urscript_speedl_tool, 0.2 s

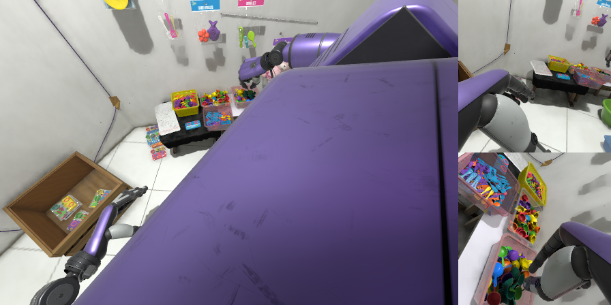R 150 695 975, 13 89 43, -98 6 19, 1, tips 26 62 218, 28 102 220, 11 76 130, -17 70 116, -37 68 105. L -360 743 141, 61 65 44, 53 8 -84, 168, tips 26 18 216, 37 -182 218, 7 -183 219, -22 -184 213, -49 -181 180. Camera 1092, 1 86 51, 100 -1 0

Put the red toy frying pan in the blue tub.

speedl(in_tool([0.058, -0.118, 0.148, 0.08, -0.30, -0.09]), a=5) # right
rq_move(253) # right
set_thumb([0.000, 0.000, 0.000]) # right
set_index([0.000, 0.000, 0.000]) # right
set_middle([0.000, 0.000, 0.000]) # right
set_ring([0.000, 0.000, 0.000]) # right
set_little([0.000, 0.000, 0.000]) # right
speedl(in_tool([0.000, 0.000, 0.000, 0.00, 0.00, 0.00]), a=5) # left
rq_move(0) # left
set_thumb([0.000, 0.000, 0.000]) # left
set_index([0.000, 0.000, 0.000]) # left
set_middle([0.000, 0.000, 0.000]) # left
set_ring([0.000, 0.000, 0.000]) # left
set_little([0.000, 0.000, 0.000]) # left
